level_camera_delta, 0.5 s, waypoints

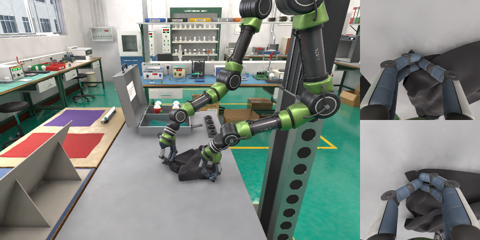R -64 619 946, 1 100 -1, 73 0 69, 0, tips 0 -4 140, 12 7 144, -12 6 143. L 133 619 812, -1 100 -1, -96 0 29, 0, tips 0 5 141, 12 -7 143, -12 -7 144. Base. Camera 634, 0 39 92, 100 1 0

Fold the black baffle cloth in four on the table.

R492478491500501500500t500517490i500484492m500485493 L492478493500506500500t500482490i500515493m500516493 B500500500
